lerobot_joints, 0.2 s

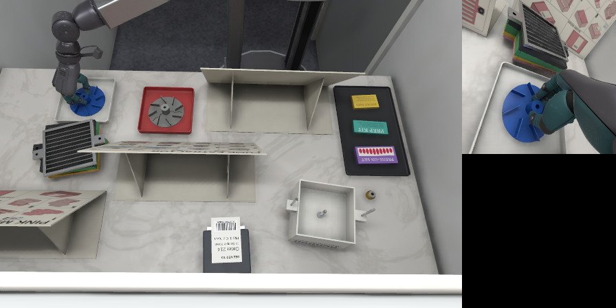R joints 65 81 276 21 -59 -47, 444 -703 35, -12 5 -99, 89 -43 -13, 17, tips 15 30 121, 24 63 123, 6 62 122, -9 31 75, -18 31 66. Torso joints 704. Base. Camera 1032 -267 902, -40 4 -92, 3 100 3
{"j1.pos": 65.2, "j2.pos": 81.2, "j3.pos": 275.7, "j4.pos": 21.0, "j5.pos": -59.1, "j6.pos": -47.0, "grip.pos": 18, "thumb_x.pos": 15.5, "thumb_y.pos": 30.3, "thumb_z.pos": 121.3, "index_x.pos": 23.9, "index_y.pos": 62.6, "index_z.pos": 122.7, "middle_x.pos": 5.8, "middle_y.pos": 62.0, "middle_z.pos": 122.5, "ring_x.pos": -8.9, "ring_y.pos": 30.6, "ring_z.pos": 74.5, "little_x.pos": -17.7, "little_y.pos": 31.2, "little_z.pos": 66.2, "t1.pos": 703.6, "forward.pos": 0.0, "left.pos": 0.0, "turn_left.pos": 0.0}

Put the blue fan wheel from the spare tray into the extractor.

{"j1.pos": 65.2, "j2.pos": 82.1, "j3.pos": 273.8, "j4.pos": 20.7, "j5.pos": -60.0, "j6.pos": -46.6, "grip.pos": 2, "thumb_x.pos": 18.0, "thumb_y.pos": 51.3, "thumb_z.pos": 113.1, "index_x.pos": 21.8, "index_y.pos": 50.8, "index_z.pos": 119.9, "middle_x.pos": 5.9, "middle_y.pos": 51.1, "middle_z.pos": 118.5, "ring_x.pos": -8.9, "ring_y.pos": 29.8, "ring_z.pos": 71.2, "little_x.pos": -15.7, "little_y.pos": 31.2, "little_z.pos": 62.2, "t1.pos": 703.6, "forward.pos": 0.0, "left.pos": 0.0, "turn_left.pos": 0.0}
